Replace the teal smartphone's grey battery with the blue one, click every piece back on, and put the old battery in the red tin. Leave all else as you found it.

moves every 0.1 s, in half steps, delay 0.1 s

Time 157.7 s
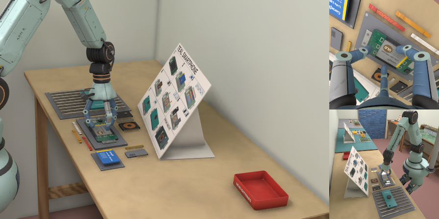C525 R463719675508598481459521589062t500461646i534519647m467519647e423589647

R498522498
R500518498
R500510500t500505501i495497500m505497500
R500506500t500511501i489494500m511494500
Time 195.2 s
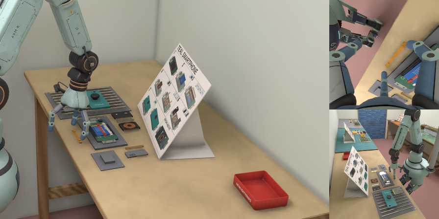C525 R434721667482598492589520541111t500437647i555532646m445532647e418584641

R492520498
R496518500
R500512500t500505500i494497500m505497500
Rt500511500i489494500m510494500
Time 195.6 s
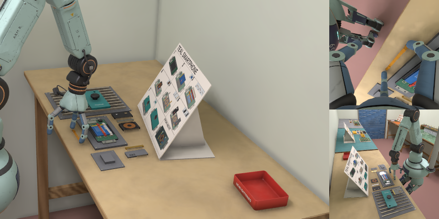C525 R434725667482598491589520541108t500438647i554531646m446531647e420586643

Rt500511500i489494500m510494500
Rt500508500i495497500m504497500
R502500500t500504500i500501500m500501500
R502500502t500499500i499501500m501501500
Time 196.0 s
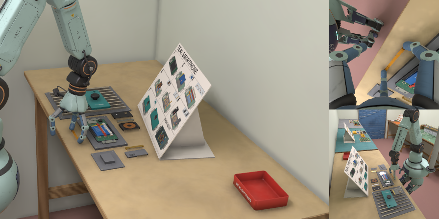C525 R434725666482598491589520541093t500449647i549527646m450527647e420586643

R502500502t500495500i494498500m506498500
R502500502t500496500i492497500m508497500
hold
R502500500i492497500
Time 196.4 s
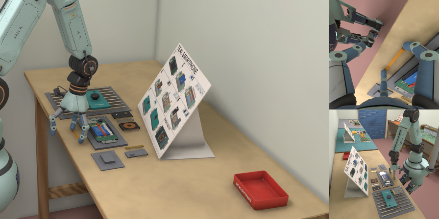C525 R434725667482598491589520541095t500446647i549527647m450527647e421586643

hold
hold
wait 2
R500494500
R500488500
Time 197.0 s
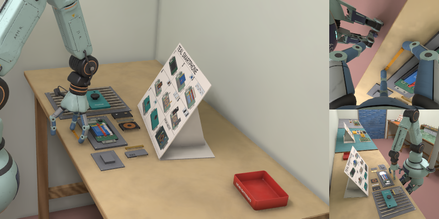C525 R434725667482598491589520541095t500445647i549526647m450527647e420586643

R500480500
R502474500
R510470504
R522468511
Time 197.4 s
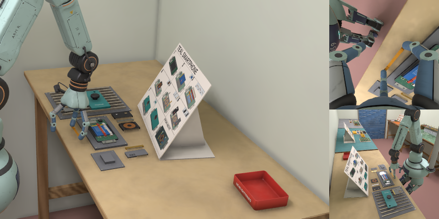C525 R434721667482598491589520541095t500445647i549526647m450527647e418584641

R543478521
R559492528
R557506528
R545514521
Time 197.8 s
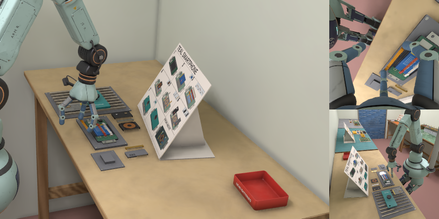C525 R445716672482598491589520541095t500445647i549526647m450527647e421586642

R526514513
R512512506
R504508502
hold
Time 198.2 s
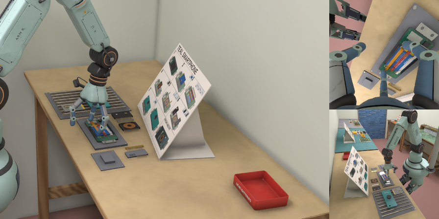C525 R450719674482598491589520541095t500445647i549526647m450527647e424588644

hold
hold
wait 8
R498506500502504500500
R496510500502506500500
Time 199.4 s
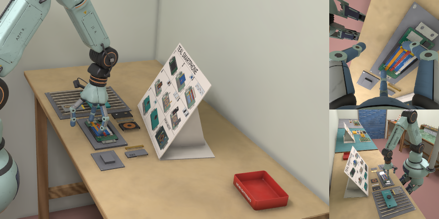C525 R450719674482598491589520541095t500445647i549526647m450527647e424588644

R496510498
R498508500500502500500
R500506500
R500506500m507498500
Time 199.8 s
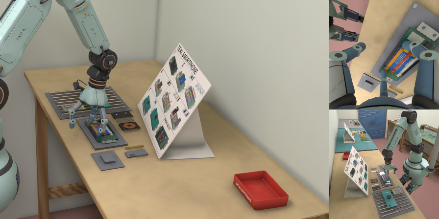C525 R449721674482598492590520538095t500445647i549525647m451527647e425589645

R500508500
R500510500i492499500m507498500
R500514500
R500516498
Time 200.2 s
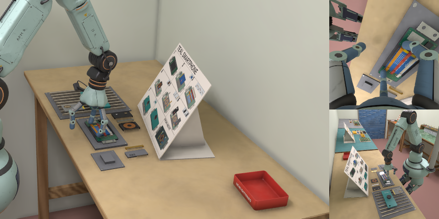C525 R449722674482598492590519538094t500445647i550524646m451526646e426589645

R498516498
Ri492499501
R496506498t500498500i495501501m504502501
R496498498t500494500i501504501m499505501
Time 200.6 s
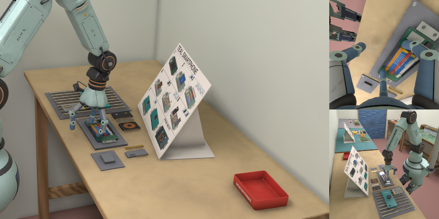C525 R450723674483598493591518538094t500445647i550524646m451525646e425589645

R496498498t500492500i505507501m495506501
Ri505507500m494505500
R500500500i505506500m494505500
Ri503504499m497502500
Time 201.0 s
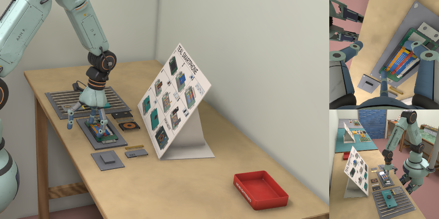C525 R449722674482598492590520538108t500438647i554530647m446531647e425589645

Ri501501500m499500500
hold
R500498500i499499500m501500500
R500492500m501500500
R502486496
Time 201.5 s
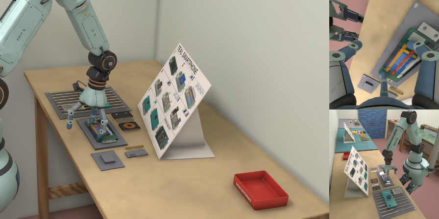C525 R449722674482598492590520538111t500437647i556532647m445532647e425589645

R509486474500498500500
R519490451
R524496441500496500500
R522502445
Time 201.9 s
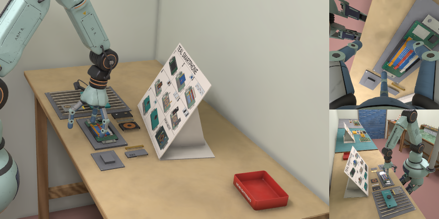C525 R452719667482598492590520539110t500437647i555532647m445532647e425587640

R513506466
R504510490498498500500
R500514500
R500514500
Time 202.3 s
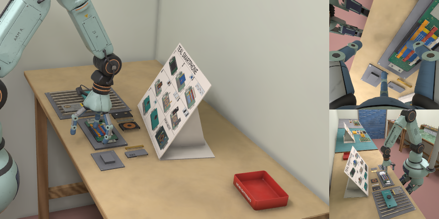C525 R454721661482598492589520541110t500437647i555532647m445532647e427587639

R500512500
R498514500
hold
hold
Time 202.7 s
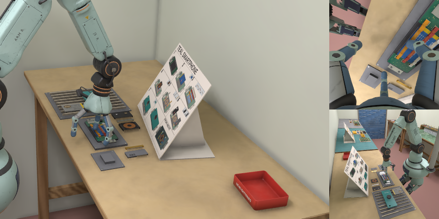C525 R454722661482598493589519541110t500437647i555531646m445532647e427588639

R498502500
R498492500i500502502
R498486500
R500482500
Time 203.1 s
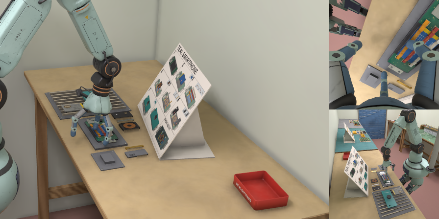C525 R454721661482598493589519541111t500437647i555532647m445532647e426587639

R500488500i499499500
R500496500
Ri500499499
hold
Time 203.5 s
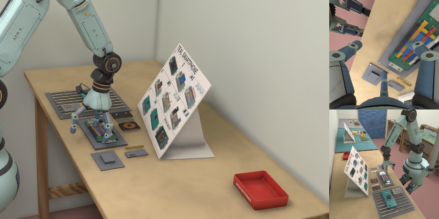C525 R454719661482598491589520541110t500437647i554532647m445532647e425586638

R500498500
R498496508
R493494518
R489494534500498500500
R485496546500496500500
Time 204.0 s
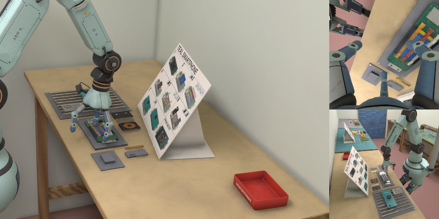C525 R453718664482598491589520541110t500437647i555532646m445532647e424586639

R483500546500496500500
R485502538500496500500
R491504526
R498504512502498500500
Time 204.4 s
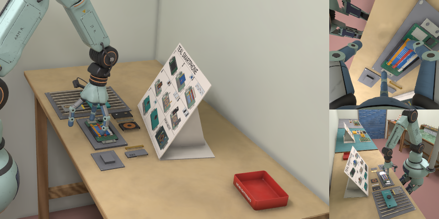C525 R450718673483598490588520543110t500437647i555532646m445532647e423587643

R500504504
hold
hold
hold
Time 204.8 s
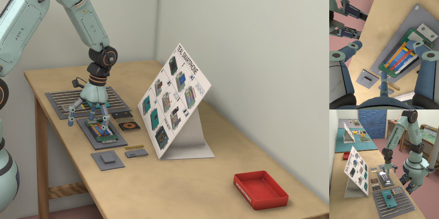C525 R450719674483598491588520544110t500437647i555532646m445532647e424588644

R496508498
R492518496500500502500
R494518498
R498512500t500505500i494497500m505497500
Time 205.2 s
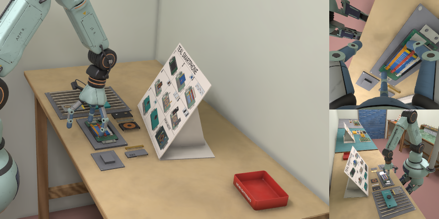C525 R449721673482598491587521544110t500437647i555532646m445532647e425589645

R500506502t500511500i489494500m510494500
R502502502t500511500i489494500m510494500
Ri495497500m509495500
R502500500t500504500i500501500m501501500
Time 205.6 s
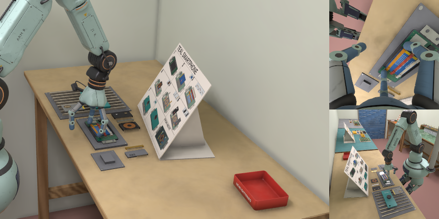C525 R449722674482598491587520544094t500448647i550527646m451527647e425589645

Rt500499500i499500500m501501500
R502500500t500495500i493498500m506498500
R504500502t500499500i489495500m511495500
R504500502t500504500i485493499m514493499
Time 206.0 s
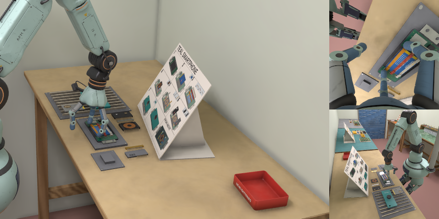C525 R449722674482598491587521544095t500446647i550526647m451526647e426589645

Ri485494499
R502498500
R500496500
R500494500
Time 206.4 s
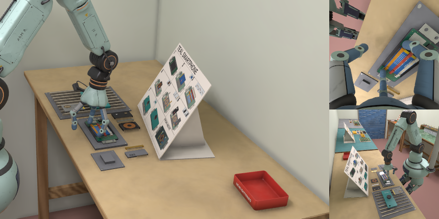C525 R450722674482598491587521544090t500451647i550524647m451524647e426590645

hold
R500492500
R500492500
R500492500
R500492500
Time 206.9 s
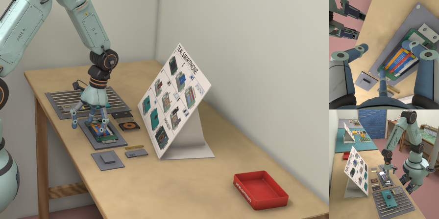C525 R450721674482598491587521544090t500451647i550524646m451523647e425589645

R500490500
R498486498
R498482500
R500488500
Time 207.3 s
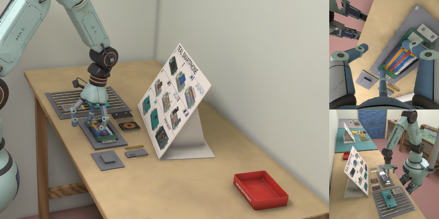C525 R450718674482598491587520544090t500451647i550524646m451523647e423587643

hold
hold
R500500500
hold
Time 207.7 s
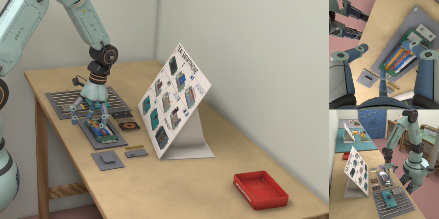C525 R450717674482598491587520544090t500451647i550524646m451523647e423587643

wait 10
R500506502500502500500t500499500
R500512502500506498500i487497500m513498500
R502514502t500498500i487498500
R500514500500502500500i488498500m512498500
R500508500m512499500
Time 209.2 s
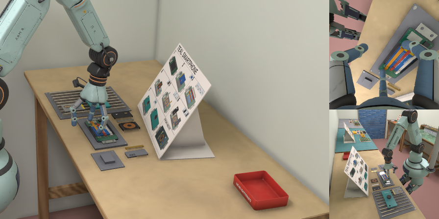C525 R450719674482598491589520542090t500450647i550523647m451523647e424588644

Rt500499500
Rt500499500i489499500m511499500
hold
Rt500499500
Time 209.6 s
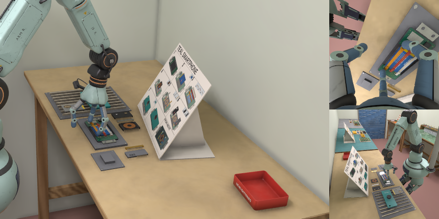C525 R450720674482598491589520542091t500449647i550524647m451524647e425588644

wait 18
R500504500500502500500
R500506500
R500506500
R500506500
